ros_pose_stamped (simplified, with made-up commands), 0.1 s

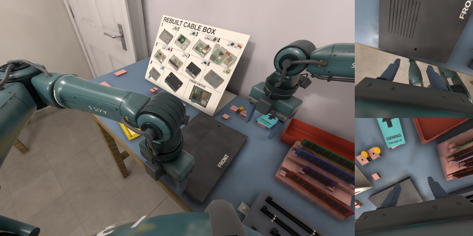R 492 -142 84, -1 0 -100, -66 -75 0, 70. L 286 84 53, 0 -1 -100, -44 -90 1, 70. Base. Camera 109 19 438, 70 17 -69, 23 -97 0
right_pose: {position: {x: 0.4917, y: -0.1423, z: 0.0839}, orientation: {x: -0.936, y: 0.351, z: 0.003, w: 0.001}}
right_gripper: {position: 0.0704}
left_pose: {position: {x: 0.2859, y: 0.0842, z: 0.0533}, orientation: {x: 0.974, y: -0.227, z: 0.002, w: 0.003}}
left_gripper: {position: 0.0695}
base: {forward: 0.0000, left: 0.0000, turn_left: 0.000}

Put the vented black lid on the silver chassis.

right_pose: {position: {x: 0.5270, y: -0.0918, z: 0.0729}, orientation: {x: -0.958, y: 0.285, z: 0.006, w: 0.004}}
left_pose: {position: {x: 0.2858, y: 0.0846, z: 0.0508}, orientation: {x: 0.973, y: -0.229, z: 0.001, w: 0.003}}
base: {forward: 0.0000, left: -0.0002, turn_left: 0.000}
